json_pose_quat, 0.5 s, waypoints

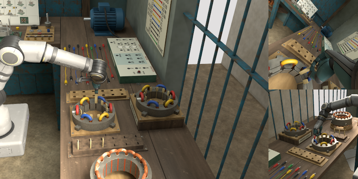R 496 61 913, 1 6 -100, 18 98 6, 0, tips 14 33 90, 16 45 92, 5 36 62. Base. Camera 373 -1055 1637, 22 82 -53, 97 -21 7
{"arm": {"position": [0.496, 0.061, 0.913], "rotation": [0.002, 0.089, 0.996, 0.029], "gripper": 0.000, "thumb": [0.014, 0.033, 0.090], "index": [0.016, 0.045, 0.092], "middle": [0.005, 0.036, 0.062]}, "base": [0.000, 0.000, 0.000]}

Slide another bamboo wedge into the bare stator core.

{"arm": {"position": [0.497, 0.061, 0.905], "rotation": [-0.002, -0.015, 1.000, 0.000], "thumb": [0.015, 0.036, 0.089], "index": [0.017, 0.040, 0.090], "middle": [0.005, 0.036, 0.059]}}
